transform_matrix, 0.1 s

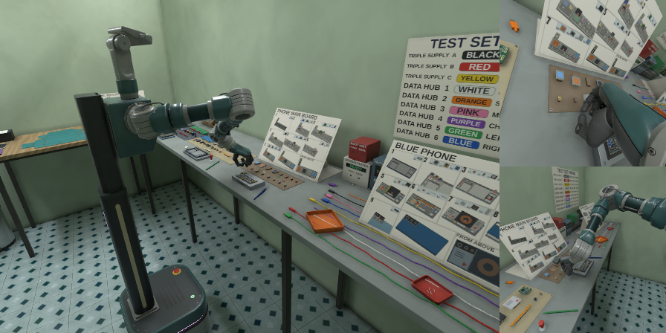R 497 -120 27, 5 0 -100, 86 -52 4, 0, tips 18 37 106, 19 57 108, 6 43 73, -10 40 66, -21 39 60. Base. Camera -192 -1189 565, 51 76 -39, 82 -58 -5
matrix: 0.515 0.856 0.047 0.497 0.857 -0.516 -0.002 -0.120 0.022 0.041 -0.999 0.027; gripper: 0.000; thumb: 0.018 0.037 0.106; index: 0.019 0.057 0.108; middle: 0.006 0.043 0.073; ring: -0.010 0.040 0.066; little: -0.021 0.039 0.060
base: 0.000 0.000 0.000

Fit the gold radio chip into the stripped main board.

matrix: 0.358 0.932 0.053 0.510 0.933 -0.360 0.011 -0.110 0.030 0.045 -0.999 0.027; thumb: 0.017 0.037 0.106; middle: 0.006 0.044 0.074
